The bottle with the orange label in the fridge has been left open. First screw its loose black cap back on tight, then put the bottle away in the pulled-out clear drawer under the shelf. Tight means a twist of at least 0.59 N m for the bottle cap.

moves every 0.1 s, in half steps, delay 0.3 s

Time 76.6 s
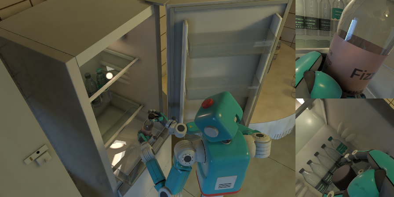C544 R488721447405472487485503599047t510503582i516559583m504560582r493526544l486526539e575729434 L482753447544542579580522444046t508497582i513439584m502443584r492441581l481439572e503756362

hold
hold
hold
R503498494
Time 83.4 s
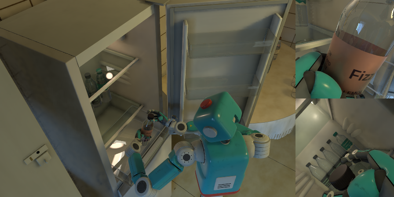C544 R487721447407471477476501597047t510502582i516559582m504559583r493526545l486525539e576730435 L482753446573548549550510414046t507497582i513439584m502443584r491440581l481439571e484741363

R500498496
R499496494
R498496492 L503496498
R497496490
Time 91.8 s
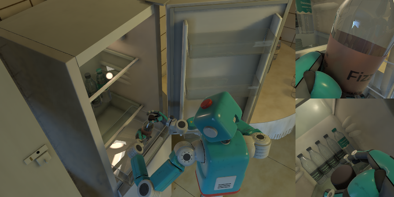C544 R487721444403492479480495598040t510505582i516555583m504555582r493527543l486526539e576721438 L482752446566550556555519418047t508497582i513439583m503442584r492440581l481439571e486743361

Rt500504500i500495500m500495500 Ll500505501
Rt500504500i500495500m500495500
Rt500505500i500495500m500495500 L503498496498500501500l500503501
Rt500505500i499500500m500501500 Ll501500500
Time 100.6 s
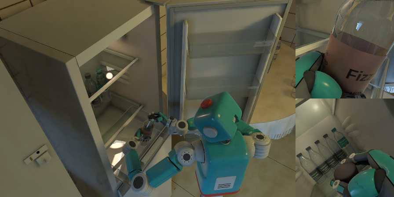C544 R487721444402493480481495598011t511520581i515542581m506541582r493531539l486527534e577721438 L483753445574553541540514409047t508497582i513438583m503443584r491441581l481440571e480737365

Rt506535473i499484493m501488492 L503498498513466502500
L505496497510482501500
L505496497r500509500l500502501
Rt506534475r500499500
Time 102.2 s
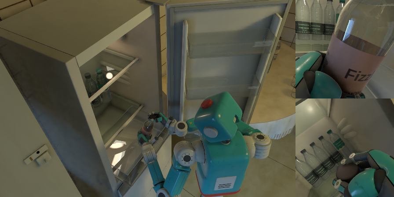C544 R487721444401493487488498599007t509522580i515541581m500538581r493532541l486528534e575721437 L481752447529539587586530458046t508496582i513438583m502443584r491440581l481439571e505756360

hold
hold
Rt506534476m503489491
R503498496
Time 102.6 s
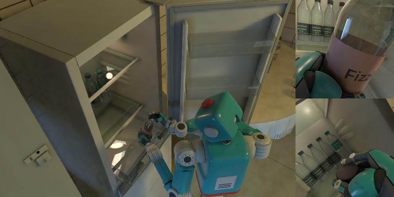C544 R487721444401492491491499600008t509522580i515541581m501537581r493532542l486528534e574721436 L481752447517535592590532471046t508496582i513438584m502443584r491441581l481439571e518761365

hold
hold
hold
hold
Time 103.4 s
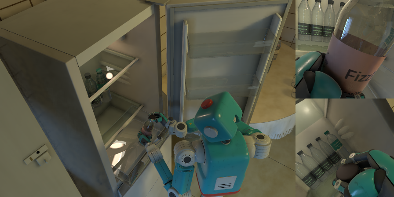C544 R487721444401493491491499600008t509522580i515541581m502538581r493532542l486528534e574721436 L481752447517535592590532471046t508496582i513438584m502443584r491440581l481439571e518761365

hold
Rt506534475 L503496496496512500500
L503496496491524500500
L501496497495518498500
R501498497499502503500
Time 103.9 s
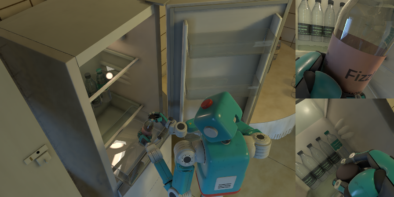C544 R487721444401493491491499600008t509522580i515542581m502538581r493532542l486528534e574721436 L481752447517535592590532471046t509496582i513438584m502443584r491441581l481439571e518761365

R503498498t505533476m501487490
hold
Rt503528484i499489496m501490492
Rt500511496i499496499m499496498r500500501
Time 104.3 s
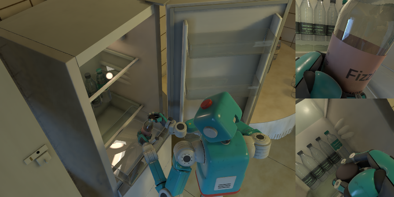C544 R487721444401493491491499600008t509522580i515542581m502538581r493532541l486528534e574721436 L481752446528539588586531459046t510496582i513438584m502443584r491441581l481439571e508757361

Rt499499500i500501500m499500500 Lt506455484
Rt499497500i499502500m499503500
Rt499496500i500504500m499504500
Rt500484501i500516501m500518501r500498502l500499502
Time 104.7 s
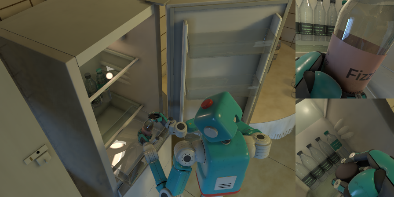C544 R487721444401493491491499600010t510521580i515543581m503539581r493531540l486528534e574721436 L481752447528539588586531459046t510496582i513438584m502443584r491441581l481439572e508758361

Rt500484501i500519500m500521500r500496503
Rt501489501i500512500m503517499r500497501l500499503 Lt503455484
Ri501500500m502504500l500500502
Ri500496501m502498501r500499500l500500501 Lt502455484r501508499l501502500
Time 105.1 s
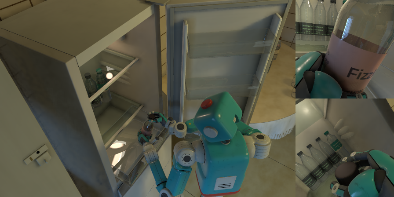C544 R487721444401492492492500600025t509514581i515550582m501547582r493531541l486528534e574722436 L481752447528539588586531459046t511497582i513438583m502443584r491441581l481440572e509758361

Rl500500501
hold
Rm500499500
hold
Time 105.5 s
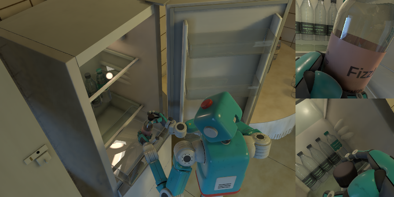C544 R487721444401492492492500600048t510503582i516560582m503561582r493528543l485527537e574722436 L481752447528539588586530460046t511496582i513439584m502443584r491442581l481441572e509758361

Lt501455484i501515501m501515496r501509499l501503501
Rl500500501
hold
Rr501499501
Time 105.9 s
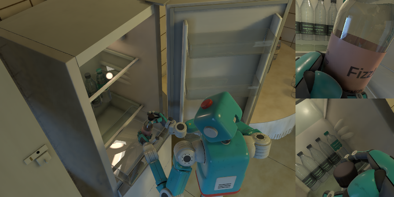C544 R487721444401492492492500600046t510503582i515558583m504559583r493527543l485527538e574722436 L481752447528539588586530460046t511497582i513439584m502443584r491442581l481440572e509758361

L503496496
Rl501499501
hold
hold
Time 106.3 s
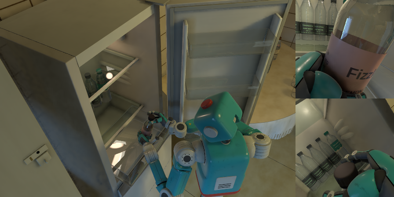C544 R487721444401492492492500600046t510503582i515558583m504558583r493527543l485527539e574722436 L481752447528539588586530460046t510497582i513439584m502443584r491441581l481440572e509758361

R503498498500498500500t500499500i500501500m500501500 L501496497491526500500
R505496497502496499500 L501496497483550503500e368406469
R502496495503494501500r499501500 L501496497482552501500e364380482
R503498496 L501496497486540499500e403400504
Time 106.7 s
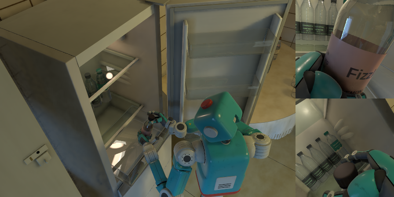C544 R487721444401492492492500600046t510503582i515558583m504558583r494526544l486526540e574722436 L481752447528539588586530460046t509497582i513439584m502443584r491441581l481440572e509758361

R506498499500496500500 L504496500488532500500e454456516
L507494501491530500500
R505496497503496501500 L506494499490532499500
R504496495503494501500 L503496498486546499500
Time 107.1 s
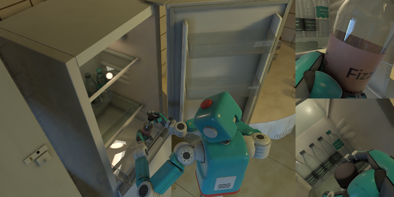C544 R487721444401492489489498599047t510502582i515559583m504559583r493527543l486526540e575721437 L481753446555548569567524430046t509497582i513439584m502443584r491441581l481440572e484737357

R503498496503494501500 L503496498479562500500
R503498496503494501500 L504496500477570499500
R503496498503492501500 L503496498478568498500
L503494496486546499500
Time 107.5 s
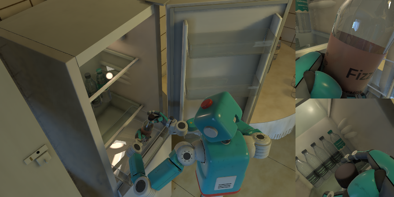C544 R487721444401492486486498599047t510502582i515559583m504559583r493527544l486526540e576721437 L482753446571553548547516413046t509497582i513439584m502443584r491441581l481440572e482738362

Rr501500501
hold
hold
L504496495
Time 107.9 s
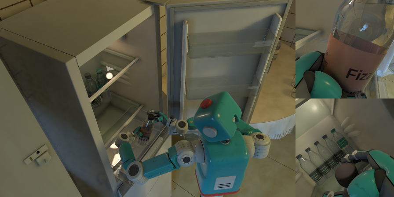C544 R487721445402492481481496598047t510502582i515559583m504559583r493527543l486526540e577721438 L482753445583555505504502400046t509497582i513439584m502443584r491441581l481440572e474732377

hold
R502500499r500499500
R502500499 L505496497
hold
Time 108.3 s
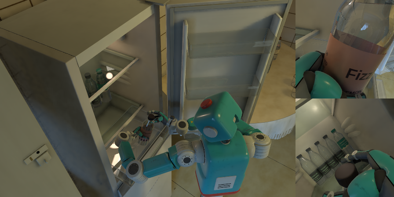C544 R487720444402492481481496598047t510502582i515559583m504559583r494527544l486526540e577721438 L482753445583555503503502400046t509497582i513439584m502443584r491441581l481440572e474732377

Rr499500500
hold
hold
R501496497t500505500i500497500m500495500
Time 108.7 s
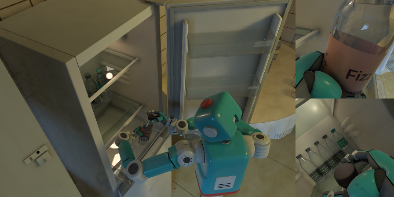C544 R487721444402492481481496598047t510502582i515559583m504559583r494526543l486526540e577721438 L482753445583555503503502400046t509497582i513439584m502443584r491441581l481440572e474732377

Rt500506500
Rm500495500
R503496498t500505500i500497500m500495500
Rt500505500m500495500
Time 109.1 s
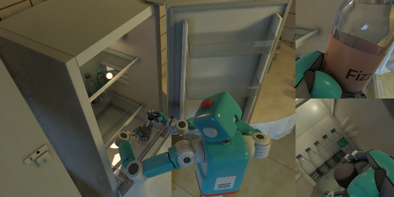C544 R487721444402492481481496598045t510503582i515559583m504558583r493526543l486526540e576721437 L482753445583555503503502400046t509497582i513438584m502443584r491441581l481440572e474732377

Ri500496500m500495500
Rt500504500m500495500
Rt500504500i500496500m500495500 L504496495
Rt500504500i500495500m500495500
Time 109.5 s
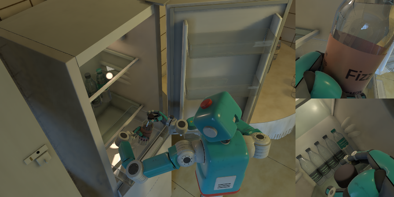C544 R487720445402492481481496598033t510510582i515555583m504551583r493526543l486526540e576721438 L482753445583555503503502400046t509497582i513438584m502443584r491441581l481440572e474732377

Rt500504500i500494500m500500499
Rt500504500i500494499m500501499
Rt500504500i500493500
Rt500501500i500499500
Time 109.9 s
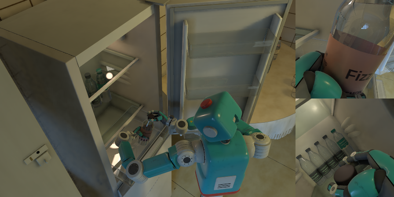C544 R487720445402492481481496598024t510515582i515550583m504547583r493526543l486526540e576721438 L482753445583555503503502400046t509497582i513439584m502443584r491441581l481440572e474732377

Rt502518494i499491497m500491497r500501500l500500499
Rt504532482i498482492m499483493r500501499l500500498
Rt506538471i497478489m499479489r500500498
Rt505534477i497482492m499483491r500500498l501500498
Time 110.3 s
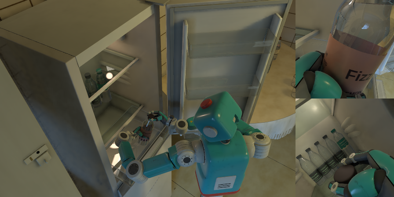C544 R487720445402492481481496598021t510516582i516546584m504548582r493526543l486526540e576721438 L482753445583555503503502400046t509497582i513439584m502443584r491441581l481439572e474732377

Rt505535474i497482491m500482490r500501499
Ri495485493l501500498
Rm496484491 L505496497501500502500
Ri496484491m499483490
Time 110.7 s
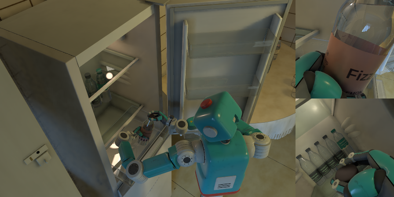C544 R487720445402492481481495598009t512522581i518539581m506543581r493529539l486526538e576721438 L482752445583555503503502400047t509497582i513438584m502443584r491441581l481439572e474732377

L503496496501498502500
R503500496 L503498496505484502500
L505498497511470503500
L504496495514464504500e516514459
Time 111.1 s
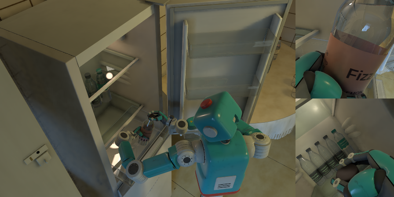C544 R487720445402492481481495598010t511522581i517540582m506543582r493530539l487526536e577721438 L482752445583555503503501400047t509498582i513438584m502443584r491441581l481440572e474732377

R504500495 L503494496514462504500
Ri495486492r500499500l500500499 L503494496514462504500
L503496496514462504500
Ri496488494m499481488r500499499 L502496499514462504500
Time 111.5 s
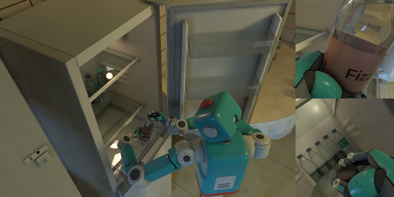C544 R487720445402492480481494598009t511521581i518538581m504543582r493531540l487526536e577721437 L482753445581556520519507402047t509498582i513438584m502444584r491442581l481440572e477734371

R501500497 L503496498515462506500
L503494498515460506500e509492472
L501494497515460506500
L501494497515464506500e514504483
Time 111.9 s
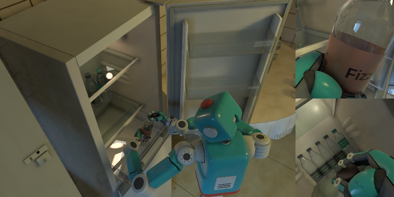C544 R487720444402492480480495598007t511523580i517536580m504544583r492532541l486526535e577721438 L482753446573554542542514410047t509498582i512438584m502444584r491442581l480440572e481737363

L502492495516466505500
Rt508534474i499491495m499481486l500501499 L500494496515462506500
L500494496513460507500
L501494497510468506500
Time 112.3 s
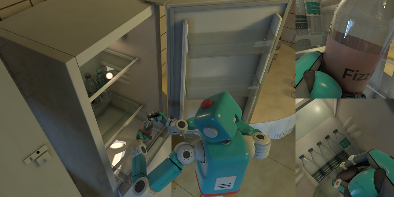C544 R487720444403490479480494598008t509522580i514535580m504543584r492532541l486526535e576722437 L482753446557550566565522427046t509497582i512438583m502444584r491442581l481441572e483736358

Rt507532476i499492496m498480484l500501500
hold
Rt506531477i499495497
hold
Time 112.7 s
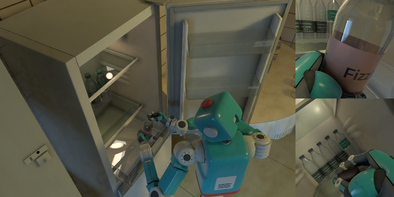C544 R487720444403490479480494598005t510524579i514534579m505543584r492533542l486526534e576722437 L481752447539544581580528446046t509497582i512438583m502444584r491442581l480440572e499752358

R501506497
R501508497i498496498m498480483
R501508497496506497500 L503494496505492504500
R501508497495512498500 L503494496507482505500t506455484i501522500m502513495r501506499l502502501
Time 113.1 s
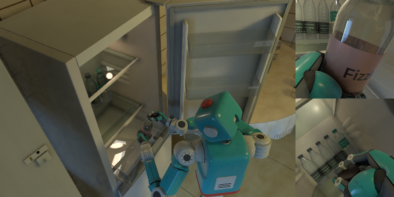C544 R487720444402491480480495598004t510524579i515534579m505543584r492533542l486527534e576721437 L481752447537544582581528448046t508497582i512438583m501443584r491442581l480440572e500752359

R501506497495514498500 L503492496507478505500
R502506499494516497500 L505492497507476505500
R502506499492516498500t506530478i499498500m499480484 L503492498510474506500
R501506497492516498500 L503492498510474506500
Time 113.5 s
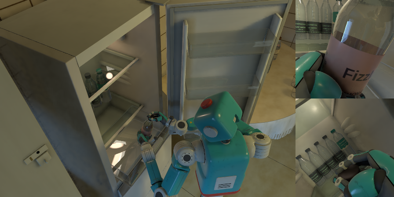C544 R487721444402491483483496599004t510525579i515533579m505543583r492533542l486527534e576722437 L481753447533542585583529453046t508497582i512438583m501443584r490442581l480440572e504755360

R501504497494514497500i500501502 L503490496506480506500
Ri500503502 L503490496503490505500
hold
hold
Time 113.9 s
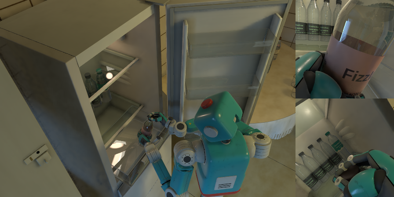C544 R487721445401491492492499600002t511525579i514531578m504543584r492533543l486527534e574722436 L481753447518537591589532469046t507496581i511439583m502443584r490441580l480440572e516761365

R501510497 L505488497
R501512497t504529479i500504502 L507484496
R501512497495512498500t504529477i498494496m499481487 L505484497503494505500
R498510497492518498500 L505484497504492507500
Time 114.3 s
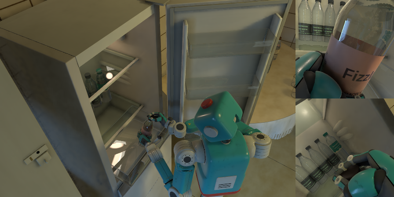C544 R486721445401491494494500600002t512526579i515531579m504544584r492534543l486527534e573721436 L480753447515537592590532472045t507496581i511439583m502443584r490441580l480440572e518761366

R497508495490522499500 L506486499504492507500
R498508497490520499500t503527479i497496498 L506488499503492505500
R498508497493514499500
hold
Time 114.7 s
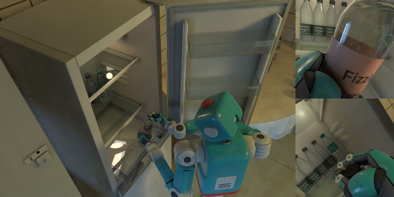C544 R487721445400492500500501600000t513528578i516531578m505546584r492533542l486527534e572722435 L480752447513536592591533474045t505496581i510439583m501443584r490441580l479439571e520762367

Rt503526479i498495497
hold
Rt504530476i497490495m497475486
R501504497500494500500 L505490497500502504500
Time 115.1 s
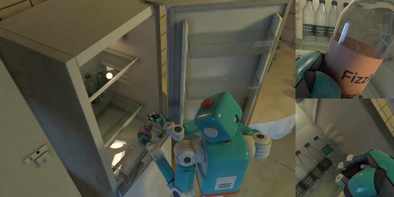C544 R486721445401493508508504600000t513528578i515531578m505546583r492533542l486527534e570722434 L480752447511536593592533477045t505496581i510439583m502443584r490441580l479439571e522762368

R503500496503484501500 L503494496500506504500
R503500496501488502500t504530475i497489493 L503494496
hold
Lr501505500l501502501
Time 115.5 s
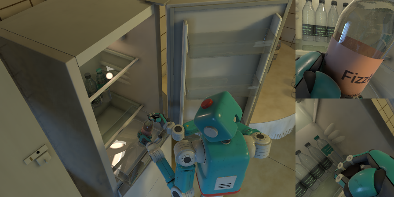C544 R486721445400493506505503600000t513529579i515531579m505546583r493532542l486527534e571722434 L480752447512536592591532475045t505496581i510439583m502443584r490441580l480439571e521762367

hold
Rt503526482i498492495m498479490r500499500 L504494495499500503500
R502504499t501510496i499497499m499492498
Rt500499500i500501500m500501500r500501500
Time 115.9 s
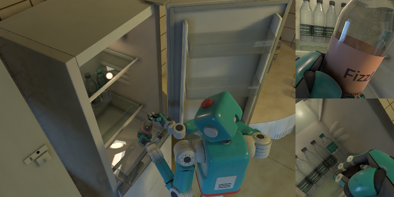C544 R486721445400492500499502600000t512528579i515530579m505546584r493532541l486527534e572722435 L480752447513536592591533474046t508496582i511439583m502443584r491441580l480439572e520762366

Rt500497500i500503500m501502499r500500499
Rt500496500i501505500m501503499r500500499 Lt505455484r501506500
Rt499482502i501521503m500512498r500498499l500499502
Rt499480502i501529502m499515497r500496501l500499504
